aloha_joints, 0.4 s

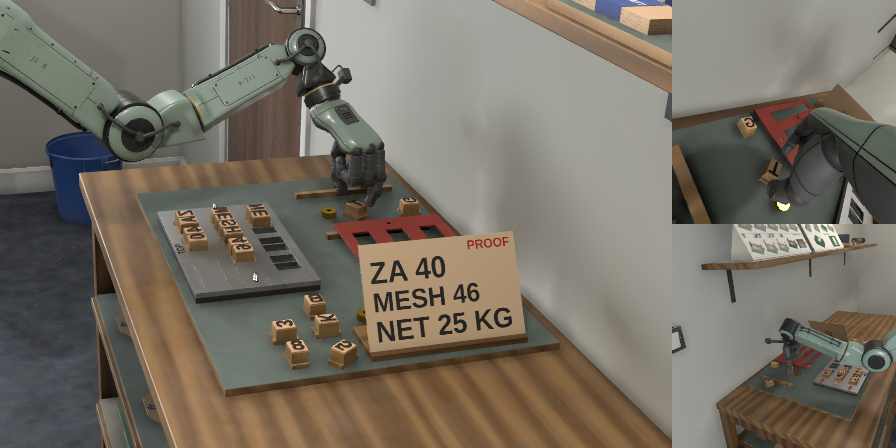R joints -2 41 71 -38 -99 67, 756 -97 63, 1 -3 -100, 26 -97 3, 30, tips 20 22 149, 19 90 150, 8 52 89, -13 48 80. Torso joints 628. Base. Camera -223 -1646 819, 47 78 -41, 87 -50 5
[-0.037, 0.707, 1.241, -0.664, -1.728, 1.162, 0.26, 0.020, 0.022, 0.149, 0.019, 0.090, 0.150, 0.008, 0.052, 0.089, -0.013, 0.048, 0.080, 0.628, 0.000, 0.000, 0.000]

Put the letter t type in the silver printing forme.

[-0.036, 0.706, 1.234, -0.663, -1.721, 1.167, 0.25, 0.020, 0.022, 0.149, 0.019, 0.089, 0.150, 0.008, 0.052, 0.089, -0.013, 0.048, 0.080, 0.628, 0.000, 0.000, 0.000]
